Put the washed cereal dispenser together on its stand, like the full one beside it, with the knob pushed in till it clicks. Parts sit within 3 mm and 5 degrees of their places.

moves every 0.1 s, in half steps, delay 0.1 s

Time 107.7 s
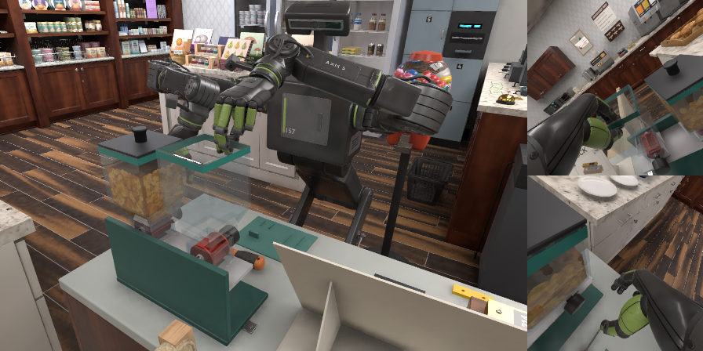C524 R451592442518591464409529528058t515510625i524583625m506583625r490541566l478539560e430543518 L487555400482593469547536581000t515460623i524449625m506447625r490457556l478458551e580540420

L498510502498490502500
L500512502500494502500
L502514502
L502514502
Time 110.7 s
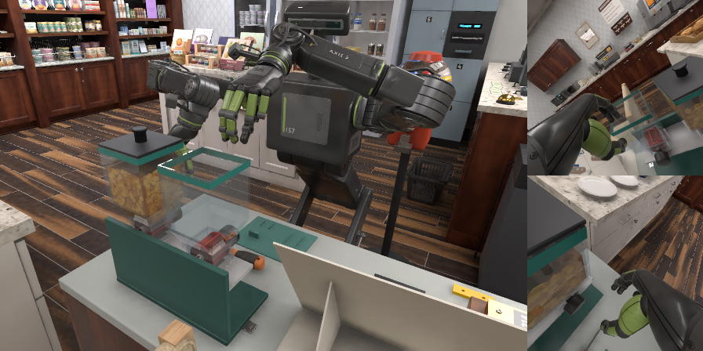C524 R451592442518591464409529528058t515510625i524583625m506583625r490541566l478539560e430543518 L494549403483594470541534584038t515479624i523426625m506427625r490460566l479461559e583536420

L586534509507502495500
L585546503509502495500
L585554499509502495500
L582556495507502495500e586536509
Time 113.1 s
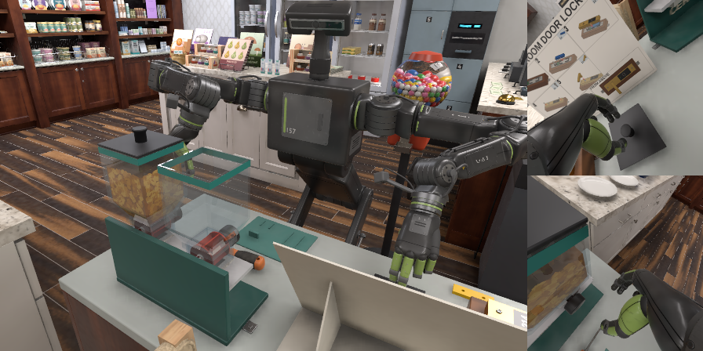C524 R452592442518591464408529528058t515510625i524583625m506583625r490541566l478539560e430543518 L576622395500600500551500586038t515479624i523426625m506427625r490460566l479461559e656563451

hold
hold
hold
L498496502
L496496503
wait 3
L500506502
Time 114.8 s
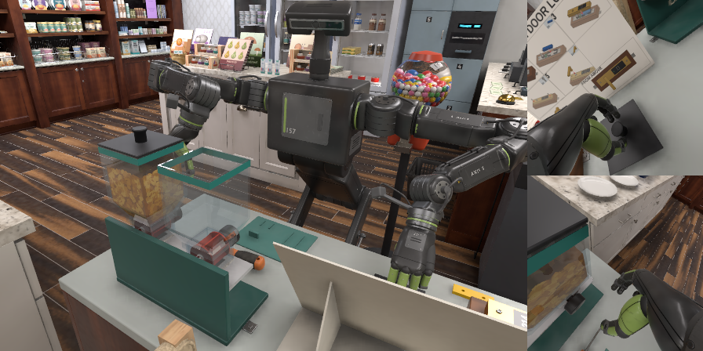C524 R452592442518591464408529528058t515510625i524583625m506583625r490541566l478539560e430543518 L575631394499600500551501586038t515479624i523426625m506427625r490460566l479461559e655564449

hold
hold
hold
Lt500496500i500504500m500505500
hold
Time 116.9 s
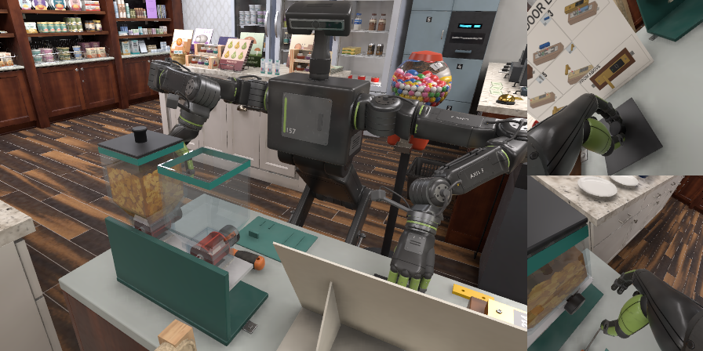C524 R452592442518591464408529528058t515510625i524583625m506583625r490541566l478539560e430543518 L575632394499600500551500586015t516471624i523440625m507441625r490460563l479461557e655565449

L501460522i499507498r500500497l500500498
L501446534r500500497l500500498
L492434542t501486496m500509496l500500498
L480424543t501484495i499508497r500499497l500499498
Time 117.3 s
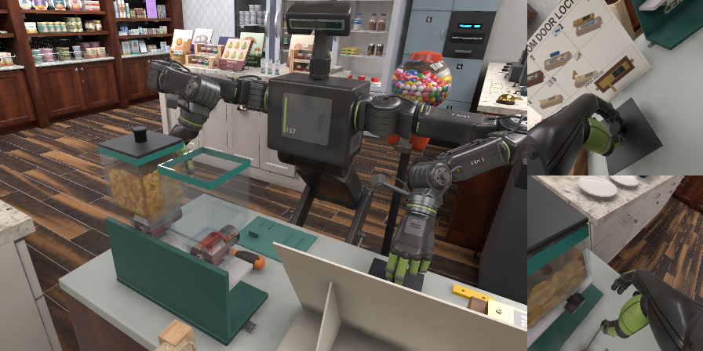C524 R452592442518591464408529528058t515510625i524583625m506583625r490541566l478539560e430543518 L576623400499600500551501586015t516470624i524440625m506441625r490460560l479461554e657563452

L470420539t501482494i499509497m500510495l500499498
L459418533500502500500
L449416526r499499499l500499499
L446416520r499499499l500499499
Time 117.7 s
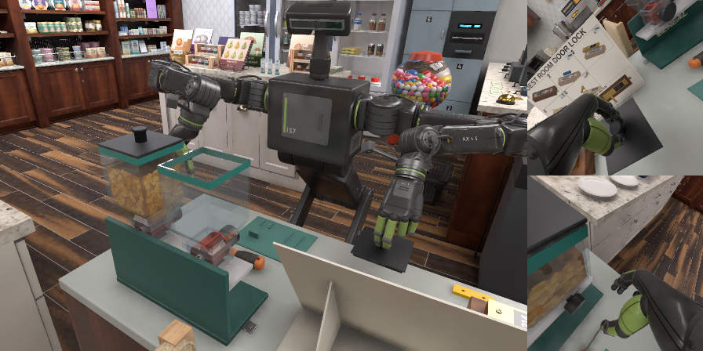C524 R452592442518591464408529528058t515510625i524583625m506583625r490541566l478539560e430543518 L568606407499600499551501586014t516470624i524440625m506441625r490459557l479459552e656563451

Re500500500 L442416515e448486437
L439418511
L437418510i498509497m499511495r500499499
L436422508502502500500
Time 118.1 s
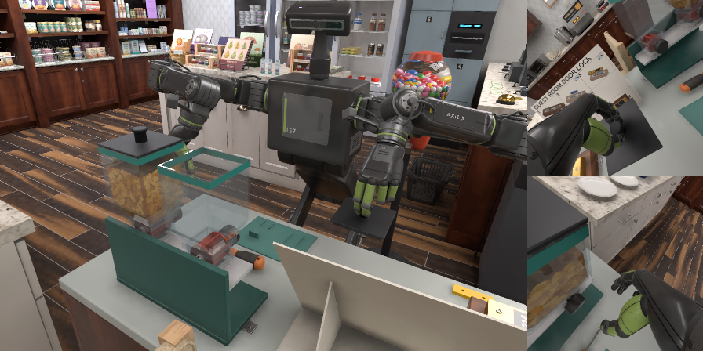C524 R452592442518591464408529528058t515510625i524583625m506583625r490541566l478539560e430543518 L556589410500600499552501586014t516470624i524440625m506441625r490458556l478459551e645560438

L436422506
L434424504
L431424500
L431428499
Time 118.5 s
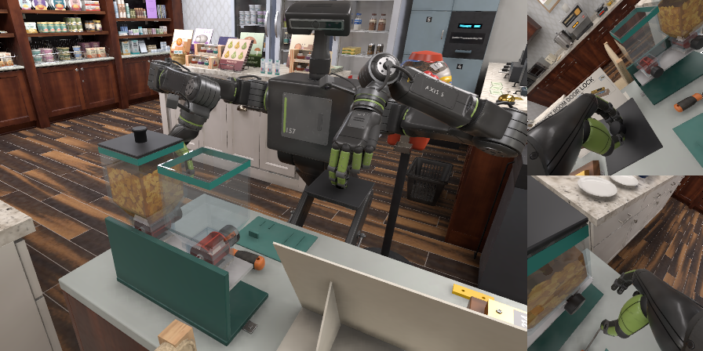C524 R452592442518591464408529528058t515510625i524583625m506583625r490541566l478539560e430543518 L542572410500600500552500585014t516470624i524440625m506441625r490457556l478458551e628553426

L429428499
L427430497e419450486
L426434493
L426434491
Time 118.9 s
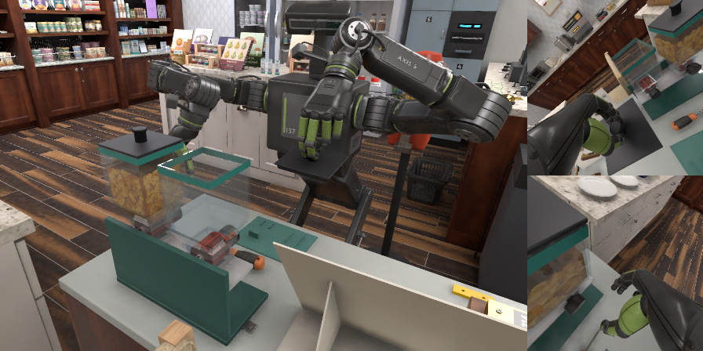C524 R452592442518591464408529528058t515510625i524583625m506583625r490541566l478539560e430543518 L526557409500600501552500585014t516470624i524440625m506441625r490457556l478458551e610543421

L423438488
L423442484498502500500
L420448480
L419454476
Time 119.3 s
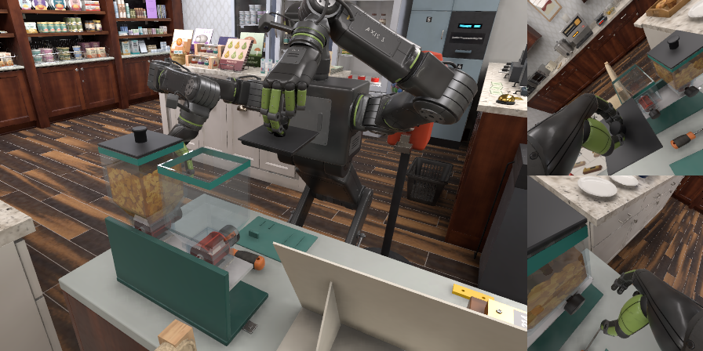C524 R452592442518591464409529528058t515510625i524583625m506583625r490541566l478539560e430543518 L509544405500600501553499585014t516470624i524440625m506441625r490457556l478458551e591534421

L419466472
L418480466
L423496459
L430512456
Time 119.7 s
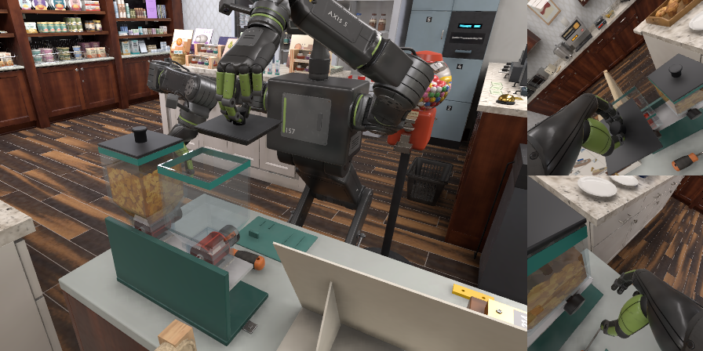C524 R451592442518591464409529528058t515510625i524583625m506583625r490541566l478539560e430543518 L490538399501600501553499585014t516470624i524440625m506441625r490457556l478458551e572528426

L447524458e444506519
L462528463
L478522475
L492510489
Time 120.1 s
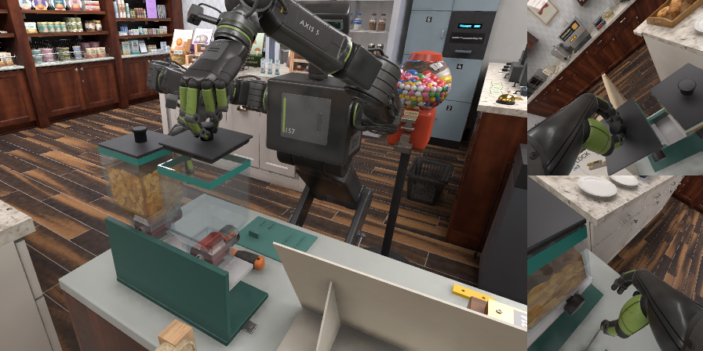C524 R451592442518591464409529528058t515510625i524583625m506583625r490541566l478539560e430543518 L479543390501600501553499585014t516470624i524440625m506441625r490457556l478458551e558529431

L502500498
hold
hold
hold
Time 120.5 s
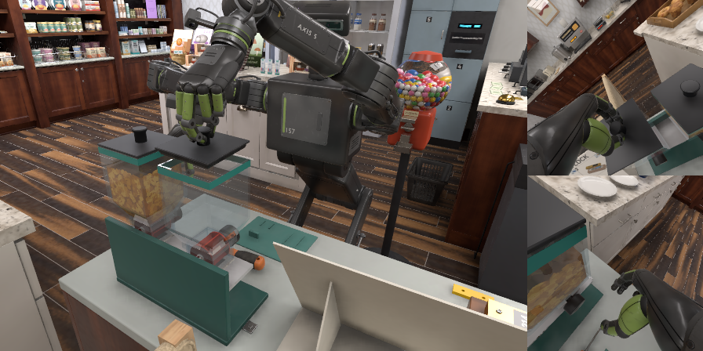C524 R451592442518591464409529528058t515510625i524583625m506583625r490541566l478539560e430543518 L478544389500600500553500585014t516470624i524440625m506441625r490457556l478458551e557530431

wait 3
L504498501
L506498501
hold
hold
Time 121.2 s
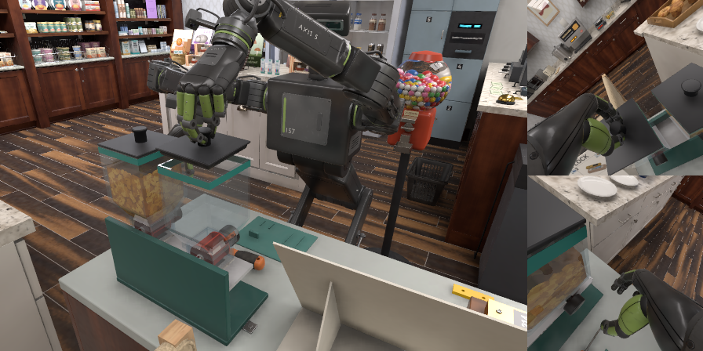C524 R451592442518591464409529528058t515510625i524583625m506583625r490541566l478539560e430543518 L479544389500600500553500585014t516470624i524440625m506441625r490457556l478458551e558530430

L501498504500502500500
hold
L502502500498500500500
L504508497496500501500
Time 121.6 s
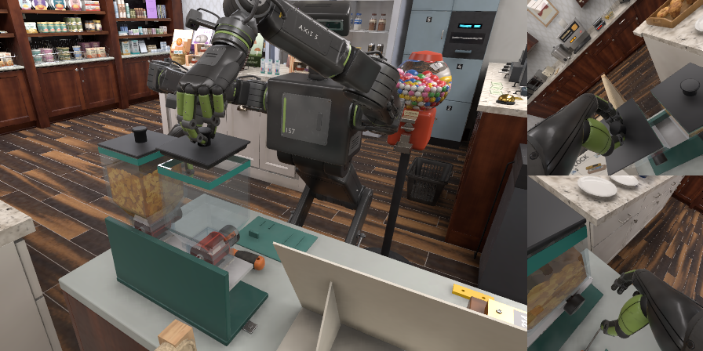C524 R451592442518591464409529528058t515510625i524583625m506583625r490541566l478539560e430543518 L478544389500600500554500584014t516470624i524440625m506441625r490457556l478458551e558530430

L506512497
L504516497498500500500
L504516497498500500500
L502516502
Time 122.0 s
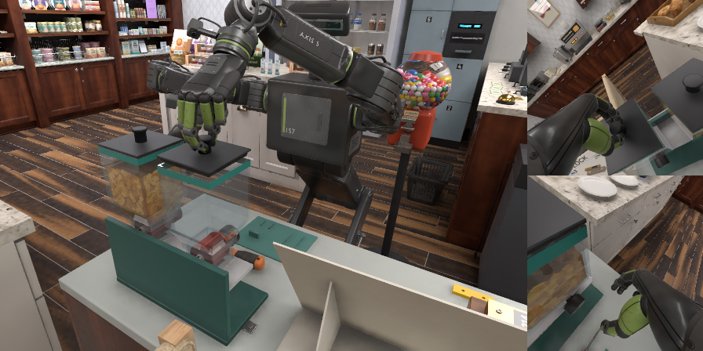C524 R451592442518591464409529528058t515510625i524583625m506583625r490541566l478539560e430543518 L479548388500600498554502584014t516470624i524440625m506441625r490457556l478458551e559532429

L502512502
L502510502t500483495i497510497m500512494
hold
hold
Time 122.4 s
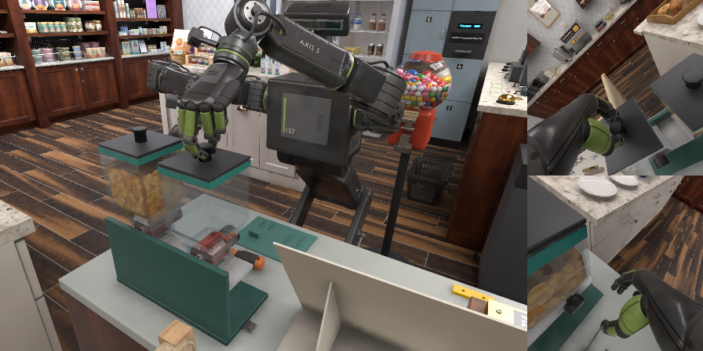C524 R451592442518591464409529528058t515510625i524583625m506583625r490541566l478539560e430543518 L479551388500600497554503584014t516470624i523441625m507442625r490457556l478458551e561534427

Lt500486496i499507497m499508496
Lt500495499i500502499m499503499
Lt500501500i500499500m500499500
Lt500503500i500497500m500497500
Lt500505500i500495500m500495500
Lt500513500i500484500m500483500r500500503l500500503
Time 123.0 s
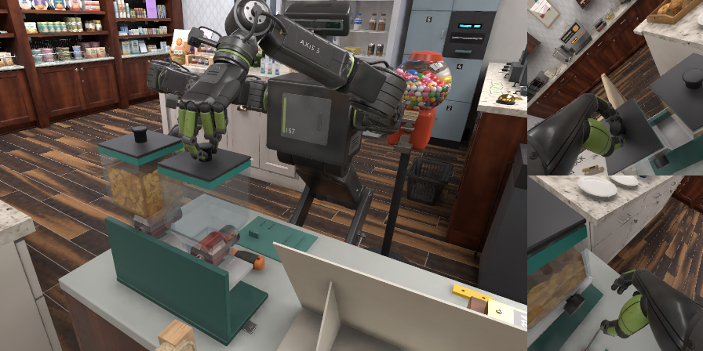C524 R451592442518591464409529528058t515510625i524583625m506583625r490541566l478539560e430543518 L479551388500600497554502584019t515473624i523438625m506439625r490457556l478458551e561534427

Lt500509500i500486500r500501504l500501503
L502498502t500505500i500491500m500490500r500502507l501502506
Lm500498500r500501504l500501503
Lr500500504l500500503
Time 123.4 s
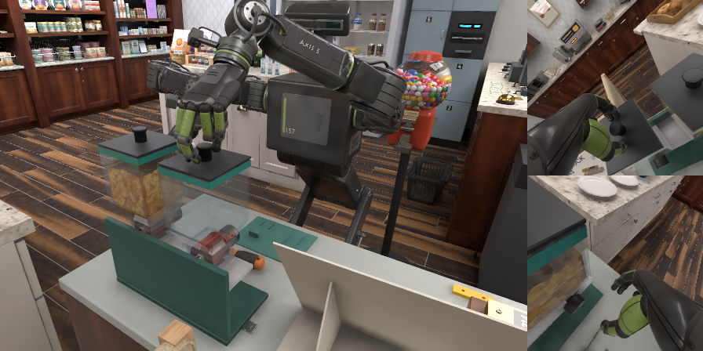C524 R451592442518591464409529528058t515510625i524583625m506583625r490541566l478539560e430543518 L479551388500600497554502584043t515482624i523424625m506424625r490459562l479460556e561534427

Lr500500502l500500502
Lr500500502
L502496502r500500502
L503486504l500500501
L505472505r500501501
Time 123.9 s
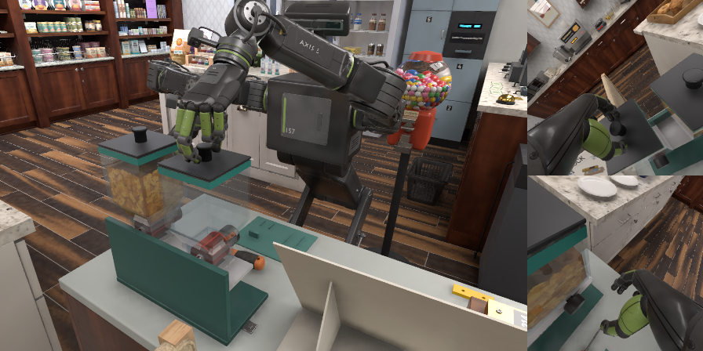C524 R451592442518591464409529528058t515510625i524583625m506583625r490541566l478539560e430543518 L479551388500600497554502584043t515482624i523424625m506424625r490459565l478460558e561534427

L508458511r500501501
L513450520l501501501
L524450535
L532458550e532476499
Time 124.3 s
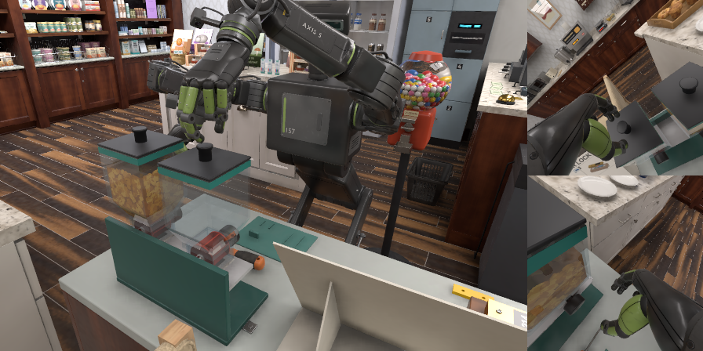C524 R451592442518591464409529528058t515510625i524583625m506583625r490541566l478539560e430543518 L481542391500600497554502584043t515482624i523424625m506424625r490460566l479461559e560530429

L542472560e547482493
L547488568500500500500
L545502570
L543508566
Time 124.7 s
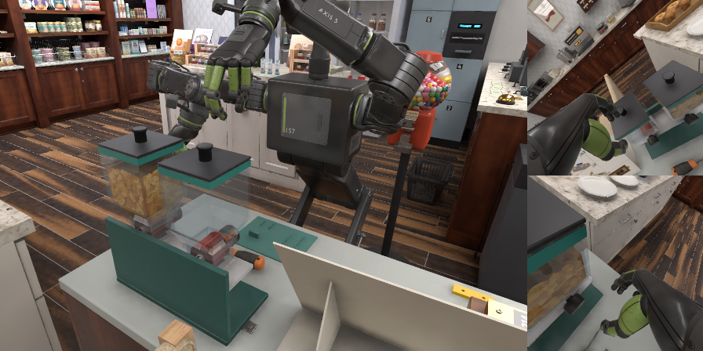C524 R452592442518591464409529528058t515510625i524583625m506583625r490541566l478539560e430543518 L489537405499600496554503584043t515482624i523424625m506424625r490460566l479461560e569526428

L537512555
L527510542
L516506524
L505502509
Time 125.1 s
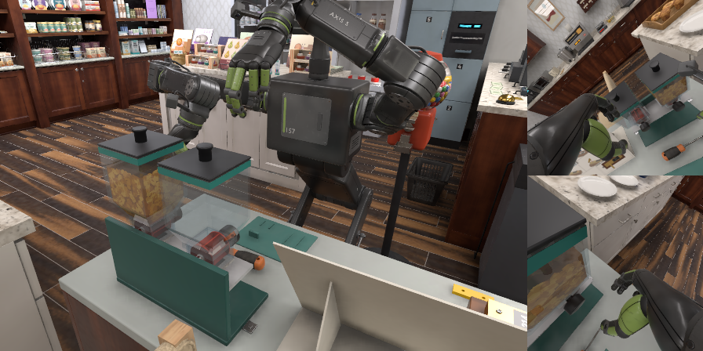C524 R452592442518591464409529528058t515510625i524583625m506583625r490541566l478539560e430543518 L496540415499600496554503584043t515482624i523424625m506424625r490460566l479461560e577527425

hold
L500498502
hold
hold
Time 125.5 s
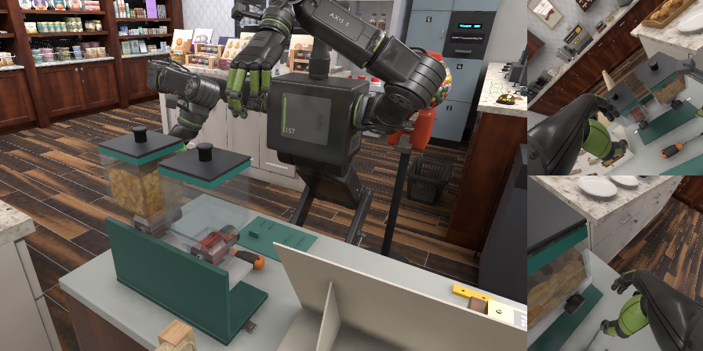C524 R451592442518591464409529528058t515510625i524583625m506583625r490541566l478539560e430543518 L496540415500600497554503584043t515482624i523424625m506424625r490460566l479461560e577528425

hold
hold
hold
hold
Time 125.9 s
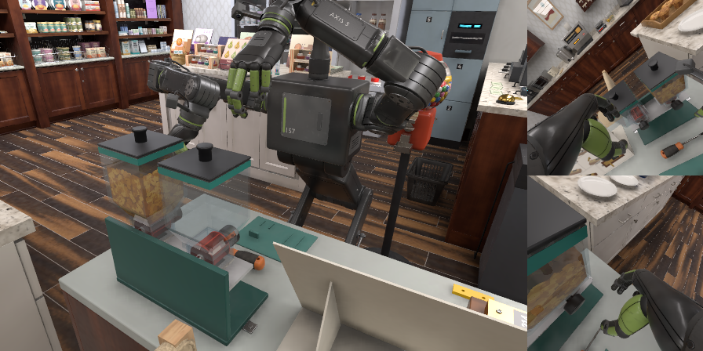C524 R452592442518591464409529528058t515510625i524583625m506583625r490541566l478539560e430543518 L496540415500600497554503584043t515482624i523424625m506424625r490460566l479461560e577528425

hold
hold
hold
hold
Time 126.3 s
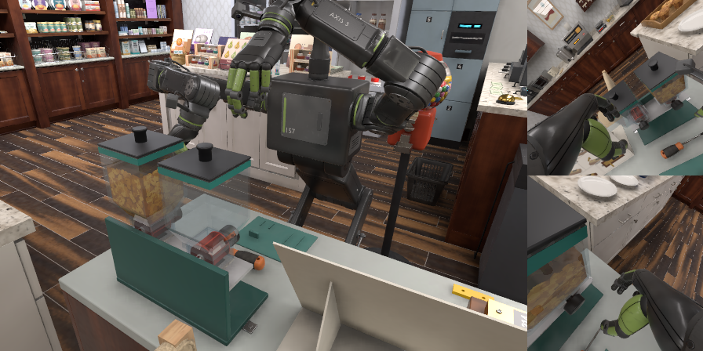C524 R451592442518591464409529528058t515510625i524583625m506583625r490541566l478539560e430543518 L496540415500600497554503584043t515482624i523424625m506424625r490460566l479461560e577528425

done
